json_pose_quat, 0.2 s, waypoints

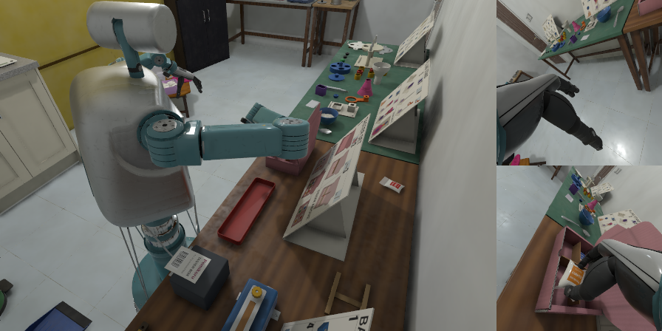R 525 -78 77, 7 -8 -99, 98 19 6, 26, tips 15 16 124, 15 69 125, 7 44 71. L 348 448 138, 0 0 -100, -100 0 0, 96, tips 15 12 123, 21 -106 124, 4 -106 125. Base. Camera -34 -829 772, 37 67 -65, 87 -50 -2
{"right": {"position": [0.525, -0.078, 0.077], "rotation": [0.052, 0.636, 0.770, -0.007], "gripper": 0.026, "thumb": [0.015, 0.016, 0.124], "index": [0.015, 0.069, 0.125], "middle": [0.007, 0.044, 0.071]}, "left": {"position": [0.348, 0.448, 0.138], "rotation": [0.000, -0.707, 0.707, 0.000], "gripper": 0.096, "thumb": [0.015, 0.012, 0.123], "index": [0.021, -0.106, 0.124], "middle": [0.004, -0.106, 0.125]}, "base": [0.000, 0.000, 0.000]}

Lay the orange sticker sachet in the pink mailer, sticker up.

{"right": {"position": [0.526, -0.079, 0.061], "gripper": 0.022, "thumb": [0.016, 0.018, 0.125], "index": [0.015, 0.067, 0.124]}}
